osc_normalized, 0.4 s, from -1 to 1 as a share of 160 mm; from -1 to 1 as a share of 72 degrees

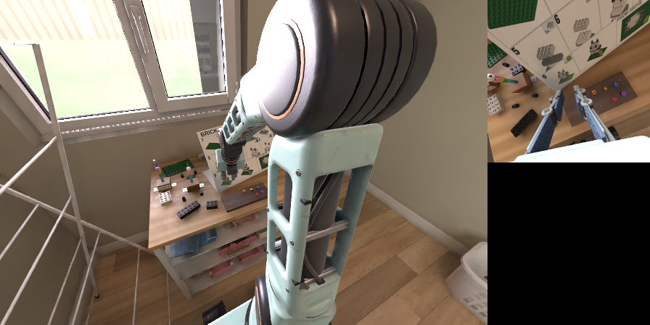R 506 -61 119, 41 -7 -91, -21 -98 -2, 25. Base. Camera -1 99 596, 73 -33 -60, -42 -91 0

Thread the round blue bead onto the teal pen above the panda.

[-0.108, -0.512, -0.174, 0.008, 0.027, -0.216, 0.63, 0.000, 0.000, 0.000]
